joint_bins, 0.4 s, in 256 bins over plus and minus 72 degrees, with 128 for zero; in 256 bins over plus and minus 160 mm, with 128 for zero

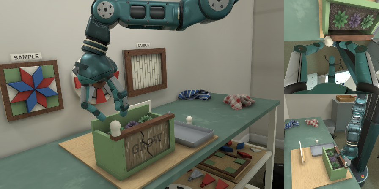R joints -52 47 48 4 -71 169, 414 426 211, -13 -24 -96, -45 -85 28, 50, tips 0 -33 152, 29 16 153, -29 17 153. Torso joints 840. Base. Camera -13 751 361, 68 -70 -21, -72 -69 -7

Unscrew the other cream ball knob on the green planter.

128 132 105 129 147 126 57 128 133 128 123 125 128 133 125 128 128 128 128 128
